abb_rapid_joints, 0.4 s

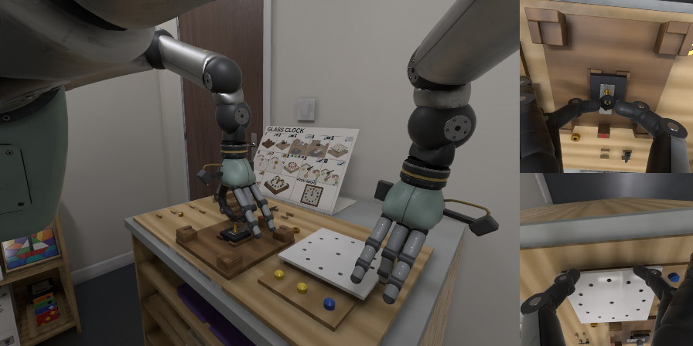R joints 116 58 -125 101 -70 16 -48, 519 -349 62, 0 14 -99, -100 0 0, 72, tips 0 -46 145, 23 103 129, 0 44 147, -23 103 129. L joints 111 5 -110 107 -67 16 101, 431 -35 72, -1 -1 -100, -1 100 -1, 16, tips 0 19 129, 23 -96 135, 0 -14 131, -23 -92 137. Torso joints 707. Base. Camera 93 -452 303, 69 69 -22, 71 -71 0
T_ROB_R: MoveAbsJ [115.8,57.8,-124.7,101.0,-69.5,16.5,-48.0], vmax, fine, tool0;
T_ROB_R: g_MoveTo 72.2;
T_ROB_R: Set_thumb [0.0,-45.5,145.2];
T_ROB_R: Set_index [23.0,102.7,129.0];
T_ROB_R: Set_middle [0.0,44.3,146.6];
T_ROB_R: Set_ring [-23.0,102.7,129.0];
T_ROB_L: MoveAbsJ [111.2,5.1,-109.8,106.5,-66.6,15.5,101.3], vmax, fine, tool0;
T_ROB_L: g_MoveTo 15.6;
T_ROB_L: Set_thumb [0.0,18.8,128.9];
T_ROB_L: Set_index [23.0,-95.9,135.0];
T_ROB_L: Set_middle [0.0,-14.5,131.0];
T_ROB_L: Set_ring [-23.0,-92.2,137.1];
Set_torso [707.0];
Set_base [0.0,0.0,0.0];

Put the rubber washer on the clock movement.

T_ROB_R: Set_index [23.0,103.1,128.5];
T_ROB_R: Set_middle [0.0,45.0,146.3];
T_ROB_R: Set_ring [-23.0,103.1,128.5];
T_ROB_L: MoveAbsJ [110.1,4.8,-110.5,106.4,-66.1,14.2,101.2], vmax, fine, tool0;
T_ROB_L: g_MoveTo 12.3;
T_ROB_L: Set_thumb [0.0,17.8,128.9];
T_ROB_L: Set_index [23.0,-95.5,134.1];
T_ROB_L: Set_middle [0.0,-12.5,130.0];
T_ROB_L: Set_ring [-23.0,-95.2,135.1];
Set_base [-0.1,0.1,0.0];
